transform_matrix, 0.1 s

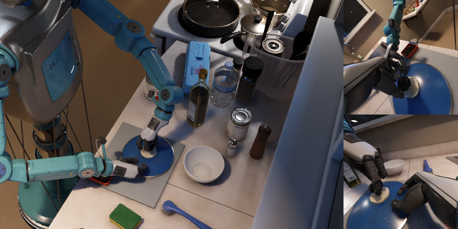R 481 -142 39, 17 77 -62, 98 -22 1, 10, tips 18 29 124, 16 64 124, 6 44 73. L 493 -79 78, 0 0 -100, 25 97 0, 16, tips -5 -26 125, 33 -70 126, 7 -44 72. Camera 814 -1000 1448, -16 61 -77, 94 33 6
right matrix: 0.130 0.976 0.175 0.481 0.606 -0.218 0.765 -0.142 0.785 0.006 -0.620 0.039; gripper: 0.010; thumb: 0.018 0.029 0.124; index: 0.016 0.064 0.124; middle: 0.006 0.044 0.073
left matrix: -0.967 0.255 0.000 0.493 0.255 0.967 -0.002 -0.079 -0.001 -0.002 -1.000 0.078; gripper: 0.016; thumb: -0.005 -0.026 0.125; index: 0.033 -0.070 0.126; middle: 0.007 -0.044 0.072

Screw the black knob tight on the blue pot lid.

right matrix: 0.137 0.977 0.166 0.480 0.614 -0.215 0.760 -0.142 0.778 -0.002 -0.629 0.032; gripper: 0.014; thumb: 0.015 0.026 0.124; index: 0.015 0.067 0.125
left matrix: -0.967 0.255 -0.001 0.493 0.255 0.967 -0.002 -0.079 0.001 -0.002 -1.000 0.077; gripper: 0.028; thumb: 0.014 -0.017 0.125; index: 0.014 -0.077 0.126
